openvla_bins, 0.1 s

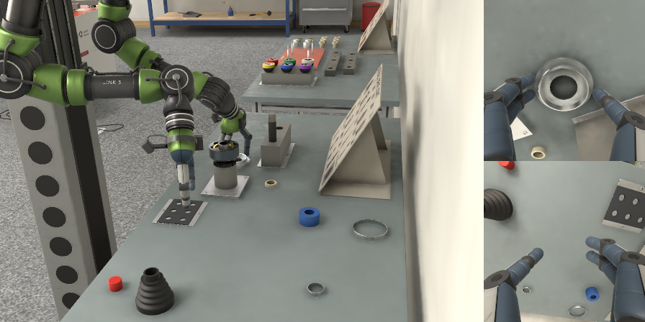R -123 70 1195, 5 91 41, -8 -41 91, 61, tips 0 -39 146, 12 38 146, -12 39 146. L -20 -15 1690, 5 91 41, 69 -33 64, 82, tips 0 50 146, 12 -49 147, -12 -49 147. Base. Camera 706, -5 -91 -41

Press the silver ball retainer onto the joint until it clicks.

128 128 128 128 128 128 124 128 128 128 128 128 128 128 128 128 128 128 128 128 128 128 153 128 124 128 128 132 128 128 132 128 128 128 128
